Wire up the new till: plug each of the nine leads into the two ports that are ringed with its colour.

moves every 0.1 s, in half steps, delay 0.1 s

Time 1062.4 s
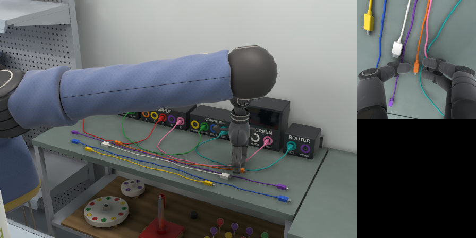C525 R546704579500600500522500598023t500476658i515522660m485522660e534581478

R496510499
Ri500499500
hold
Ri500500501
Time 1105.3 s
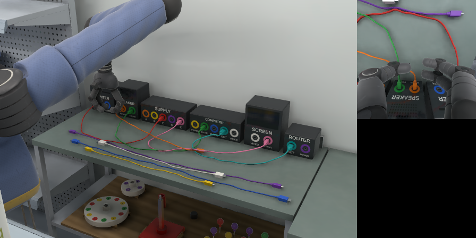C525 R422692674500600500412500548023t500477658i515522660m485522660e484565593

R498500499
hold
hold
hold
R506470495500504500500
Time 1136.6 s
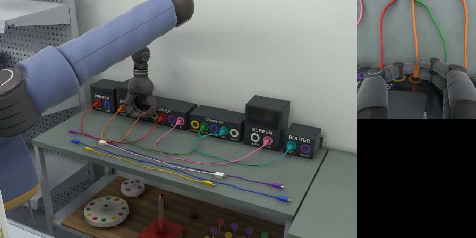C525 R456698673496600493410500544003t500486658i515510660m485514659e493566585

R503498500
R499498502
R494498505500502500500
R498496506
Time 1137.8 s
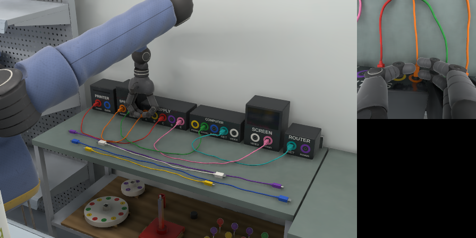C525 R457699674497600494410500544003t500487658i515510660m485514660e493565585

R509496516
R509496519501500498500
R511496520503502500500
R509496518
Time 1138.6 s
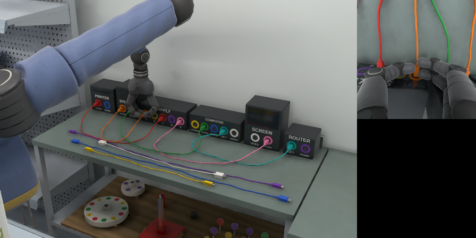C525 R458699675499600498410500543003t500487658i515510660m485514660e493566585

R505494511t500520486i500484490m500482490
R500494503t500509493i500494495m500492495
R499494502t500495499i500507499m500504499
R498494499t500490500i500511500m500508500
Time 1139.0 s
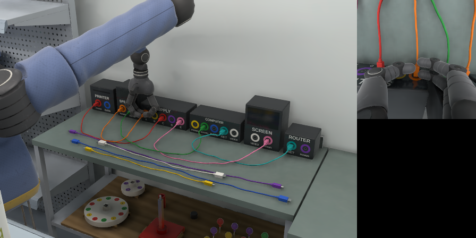C525 R458699675499600498410500544004t500486658i515511659m485514660e494566584

R497490498496502502500t500489502i500512501m500508501
R497486500t500493501i500507501m500507501
R496480502t500498501
R496472499t500501500m500503500
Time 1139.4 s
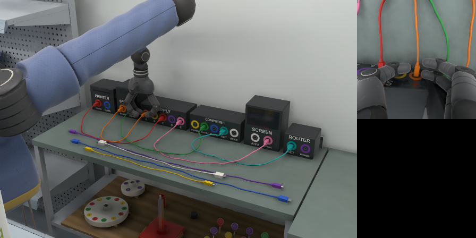C525 R458698675499600498410500544024t500476659i515522660m485523660e494565584

R485456490497496500500
R470448479497490500500m500501500
R454452475500480500500m500498500e489462495
R447462478500472500500m500497500
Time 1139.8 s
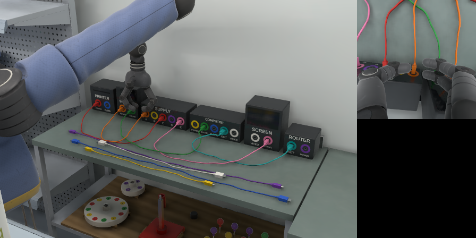C525 R454689672499600497408500539024t500477659i515522660m485525660e494560582

R444478483500466500500
R445492488500464500500
R446500489500464500500
R446500489500464500500
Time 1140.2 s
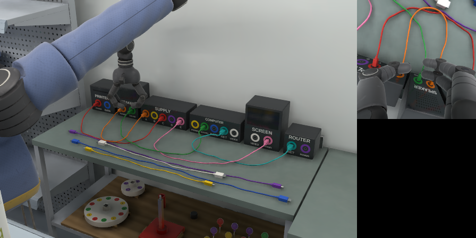C525 R443686669500600498401500515023t500477659i515522660m485522660e490553582

R448498488500464500500e474486516
R446496489500464500500
R446496489500464500500
R449498489500464500500
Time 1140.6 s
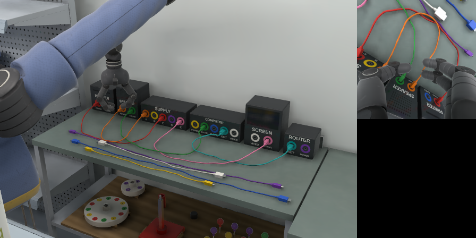C525 R432686667501600498401500489023t500477659i515522660m485522660e485550586

R449498489500464500500
R446498489502464501500
R446498489502464501500
R449498489500464500500e471488517
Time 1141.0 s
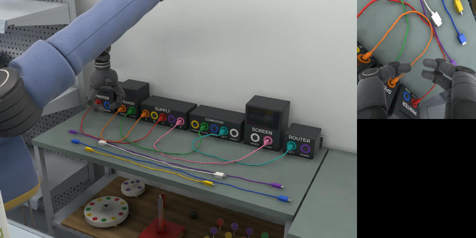C525 R421686664501600499407500462023t500477659i515522660m485522660e480548588

R448498491500464500500e469484517
R446498489500464500500
R448500488500464500500
R446502489502464501500
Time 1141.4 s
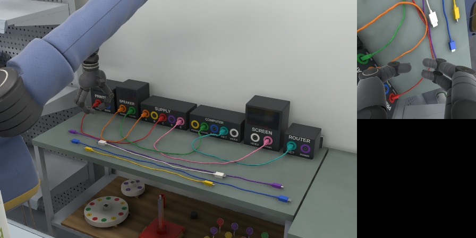C525 R411686662501600499421500439023t500477659i515522660m485522660e474544592

R445506488502464501500
R443512487500464500500
R439524487500466500500
R433536485499466502500e462516534
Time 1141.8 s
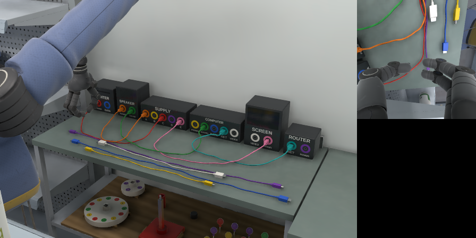C525 R399688660501600500440501420023t500477659i515522660m485522660e467543596

R435546484499470502500e463524535
R444548486502476501500e470530533
R465532490502486501500
R486510495
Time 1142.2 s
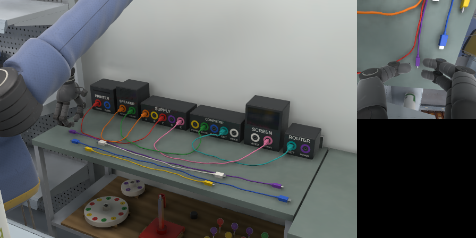C525 R387698657500600500457500410023t500477659i515522660m485522660e459547603

R498498499
hold
hold
hold
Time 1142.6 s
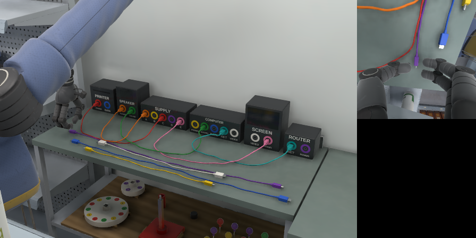C525 R387698657500600500457500410023t500477659i515522660m485522660e459548604

R504510498500496500500
R512524496500492500500
R512530496500494500500
R507526497500496500500
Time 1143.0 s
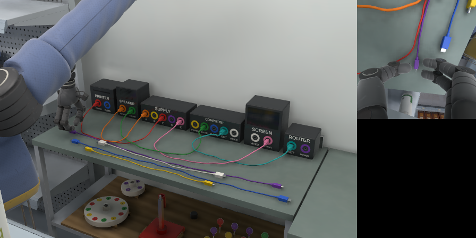C525 R389702656500600500461500408023t500477659i515522660m485522660e460550604

R501522498
R497518500
R497512500
hold
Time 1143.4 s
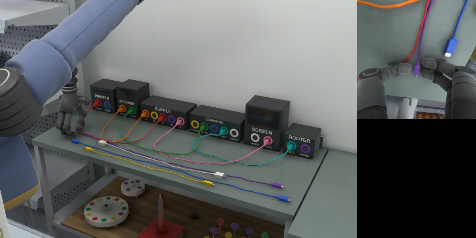C525 R389706656499600500462500408023t500477659i515522660m485522660e460553605

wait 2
Rt500504500i500495500m500495500
hold
Rt500504500i500495500m500495500
Rt500503500i500495500m500495500
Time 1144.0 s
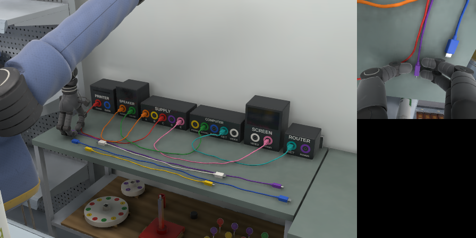C525 R389707656500600500462500408016t500480659i515519660m485519660e460554606

Rt500503500i500495500m500495500
Rt500503500i500495500m500495500
Rt500504500i500495500m500495500
Rt500499500i500495500m500500499
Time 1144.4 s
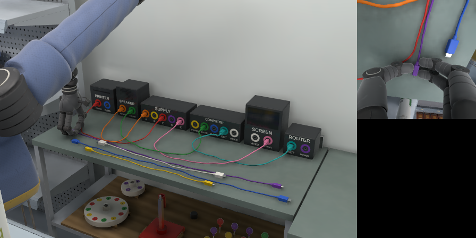C525 R389707656500600500462500408008t500483659i515513660m485513660e460554606

Rt500504497i500496498m500496498
Rt500514492i500490494m500488494
Rt500522486i500484490m500482490
Rt500523484i500482489m500480488
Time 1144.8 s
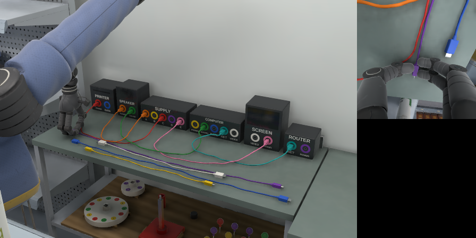C525 R389707656500600500462500408004t500484658i515510660m485512660e460554606

Rt500523484
hold
Rm500479488
Ri500481488
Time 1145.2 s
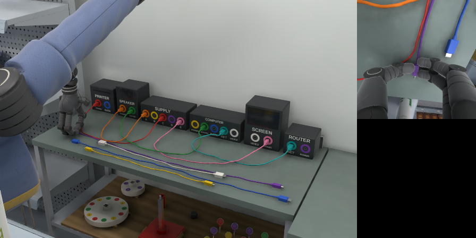C525 R389707656500600500462500408003t500485659i515510660m485512660e460554606

hold
hold
R498498499
R498496499
R498490499
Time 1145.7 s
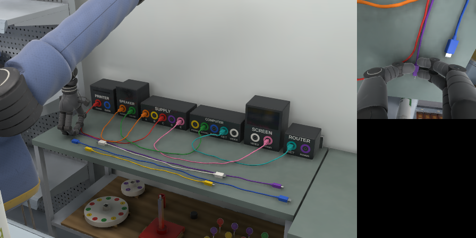C525 R389707656500600500462500408003t500485659i515510660m485512660e460554606

R497482500
R497474500e497482493
R497470498
R497466498
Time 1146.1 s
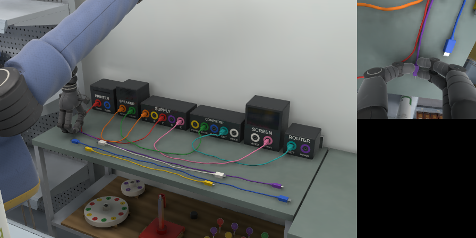C525 R389704656500600500462500408003t500485659i515510660m485512660e460551605

R498466499
R499474502
hold
R497496500
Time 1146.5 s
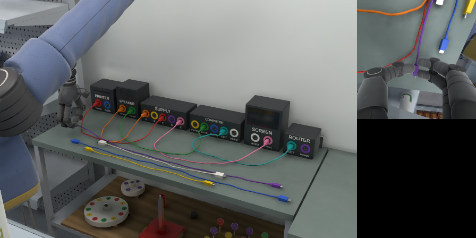C525 R389698656500600500462500408003t500485659i515510660m485512660e460547602

hold
hold
hold
R514484498500514497500
R529470496500530497500
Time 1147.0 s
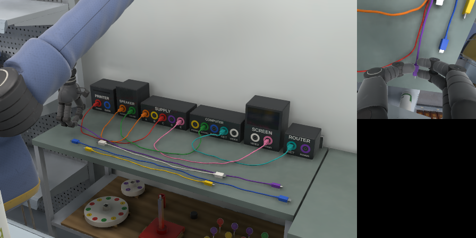C525 R389697656500600500462500408003t500485659i515510660m485512660e460547602

R539462496498536499500
R539464496498538499500e527486475
R544468496498538496500
R548472494498536496500
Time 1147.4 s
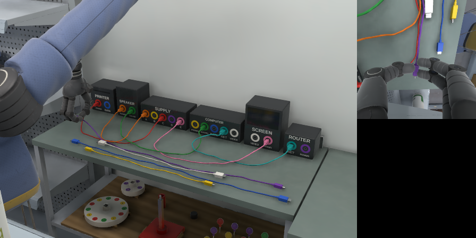C525 R397691656501600499441500419003t500485659i515510660m485512660e466544597

R558480494497536498500
R566486493497538498500
R573492493497538498500
R579496492497536498500e545506468
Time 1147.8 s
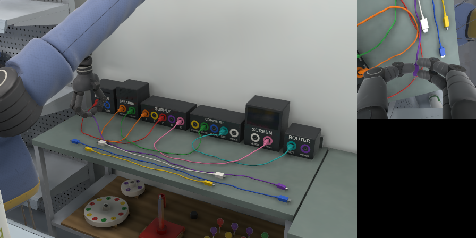C525 R409687654502600497421500439003t500485659i515510660m485512660e474543591

R580498490497536498500e546508466
R579496492498536499500e547510464
R582498491498536499500e547514464
R583498492497538498500e545514463
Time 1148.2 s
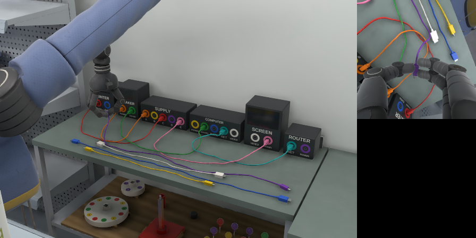C525 R427686652501600495407499462003t500485659i515510660m485512660e484544583

R582498491497538498500e541516465
R582498491496536499500e542516464
R580498490497536500500e541516463
R582498491498536499500
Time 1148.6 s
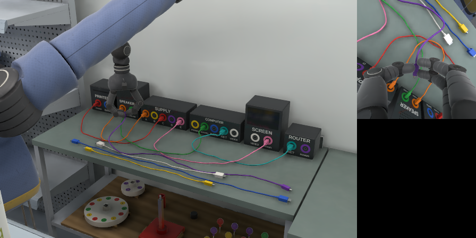C525 R445686651500600492401499489003t500485659i515510660m485512660e494547575

R581502493497536498500
R579506494496538499500
R576518499497536500500
R577528502498536499500
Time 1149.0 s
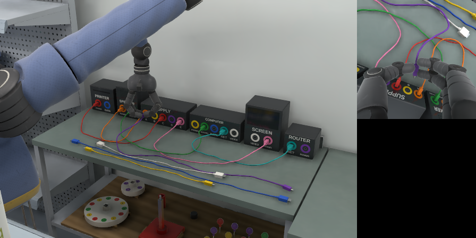C525 R462687649497599490401499516003t500485659i515510660m485512660e502551567

R567536505498534499500e522540493
R556534507498530499500e516536499
R533522506498518499500e510528502
Re503512502
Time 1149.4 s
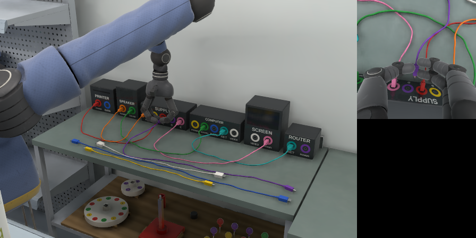C525 R477695650494599489408499540003t500485659i515510660m485512660e507558564

hold
hold
hold
R498498499500500500500
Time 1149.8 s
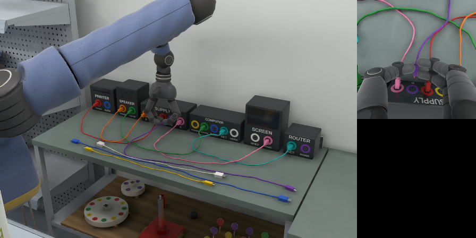C525 R479696650494599489409500542003t500485659i515510660m485512660e507559564

hold
hold
R502494511
R510494521
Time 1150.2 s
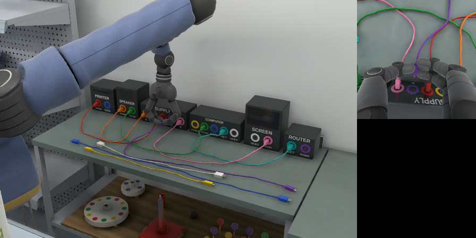C525 R479696650494599489409499542003t500485659i515510660m485512660e508559564

R513494526500498500500
R512496525
R508494520
R507496515
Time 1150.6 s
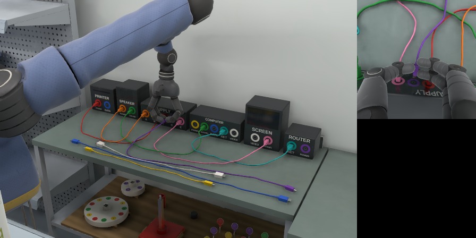C525 R482695655494599489409499542003t500485659i515510660m485512660e506560567

R503502509503500500500
R501506508
R503508507
R501506506
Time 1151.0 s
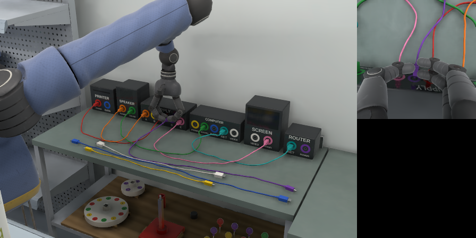C525 R483696657494599490409499542003t500485659i515510660m485512660e505561568

R499506504
R499504504
R502500501
R502500501
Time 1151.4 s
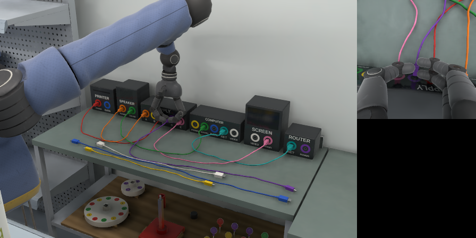C525 R484698659494599490409499542003t500485659i515510660m485512660e505562569

R498500503
R494498505
R495498507
R501498506t500524483m500479487
